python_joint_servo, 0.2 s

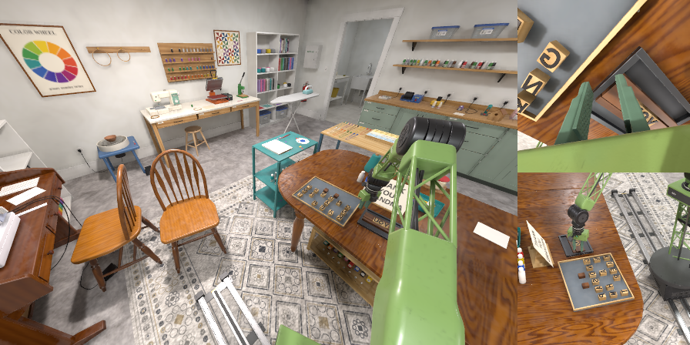R joints 6 58 87 0 35 -41, 966 -97 54, 0 0 -100, 58 -82 0, 33. Torso joints 702. Base. Camera 21 228 878, 75 31 -59, 38 -93 0
arm.servo_j([0.106, 1.015, 1.520, -0.005, 0.607, -0.718])
arm.gripper.move(0.033)
torso.move(0.702)
base.move(0.000, 0.000, 0.000)

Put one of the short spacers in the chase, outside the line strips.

arm.servo_j([0.075, 1.028, 1.479, -0.005, 0.634, -0.530])
